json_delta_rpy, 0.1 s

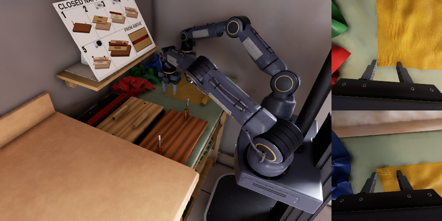R 612 -394 29, 0 0 -100, -100 0 0, 50. L 591 -129 28, -1 -10 -100, -100 0 1, 50. Base. Camera 161 797 680, 35 -71 -61, -89 -45 1

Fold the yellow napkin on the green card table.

{"right": {"position": {"x": 0.4, "y": -0.5, "z": -3.1}}, "left": {"position": {"x": 0.2, "y": 0.1, "z": -3.1}}}
